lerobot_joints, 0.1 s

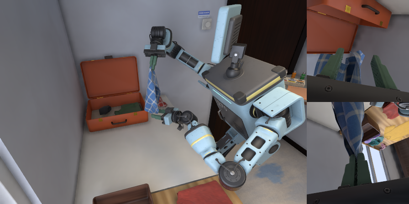R joints 153 43 -82 92 119 -73 -2, 527 -120 477, 36 61 -70, -86 51 0, 2. L joints 89 25 -69 119 18 -45 48, 521 -84 212, 61 -77 -21, 79 62 0, 52. Torso joints 370. Base. Camera 734 720 773, -21 -84 -50, -97 26 -3
{"right_j1.pos": 152.7, "right_j2.pos": 43.1, "right_j3.pos": -82.1, "right_j4.pos": 92.2, "right_j5.pos": 119.3, "right_j6.pos": -72.7, "right_j7.pos": -1.6, "right_grip.pos": 2, "left_j1.pos": 88.9, "left_j2.pos": 25.1, "left_j3.pos": -69.4, "left_j4.pos": 119.4, "left_j5.pos": 17.8, "left_j6.pos": -45.2, "left_j7.pos": 48.3, "left_grip.pos": 47, "t1.pos": 370.2, "forward.pos": 0.0, "left.pos": 0.0, "turn_left.pos": 0.0}

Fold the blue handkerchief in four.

{"right_j1.pos": 152.6, "right_j2.pos": 43.2, "right_j3.pos": -82.2, "right_j4.pos": 92.2, "right_j5.pos": 119.3, "right_j6.pos": -72.6, "right_j7.pos": -1.6, "right_grip.pos": 0, "left_j1.pos": 88.8, "left_j2.pos": 23.8, "left_j3.pos": -69.6, "left_j4.pos": 117.8, "left_j5.pos": 17.4, "left_j6.pos": -44.8, "left_j7.pos": 48.1, "left_grip.pos": 46, "t1.pos": 370.2, "forward.pos": 0.1, "left.pos": -0.1, "turn_left.pos": 0.0}
